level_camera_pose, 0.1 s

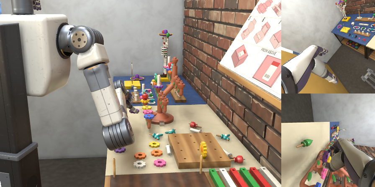R -39 503 1459, 64 69 32, -45 0 89, 24, tips 15 19 124, 15 72 126, 6 44 66, -10 40 59, -21 40 53. L -565 14 1681, 0 100 0, -27 0 -96, 96, tips 15 12 123, 21 -106 124, 4 -106 125, -13 -107 122, -28 -104 102. Base. Camera 601, 0 28 96, 100 1 0
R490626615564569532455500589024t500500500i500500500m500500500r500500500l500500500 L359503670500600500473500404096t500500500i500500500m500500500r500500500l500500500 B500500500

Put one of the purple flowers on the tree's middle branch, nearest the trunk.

R495613618566568532455501589008t501508499i501491499m500501498r500501499l500501499
